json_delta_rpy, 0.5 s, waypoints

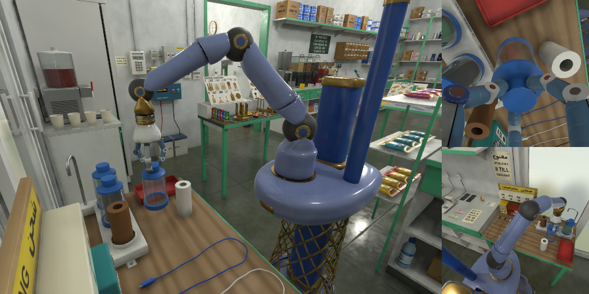R 501 -257 218, -1 1 -100, -60 80 1, 34, tips 0 -19 144, 23 11 145, -28 14 147. Base. Camera 696 449 559, -53 -77 -37, -83 56 1

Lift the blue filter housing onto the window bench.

{"arm": {"position": {"x": -1.1, "y": -0.3, "z": -52.5}, "rotation": {"roll": -0.1, "pitch": -0.2, "yaw": -2.6}, "grip": 0.13, "thumb": {"thumb_x": -1.0, "thumb_y": 13.9, "thumb_z": -6.8}, "index": {"index_x": -41.5, "index_y": -10.0, "index_z": -26.9}, "middle": {"middle_x": 47.6, "middle_y": -16.3, "middle_z": -34.0}}}
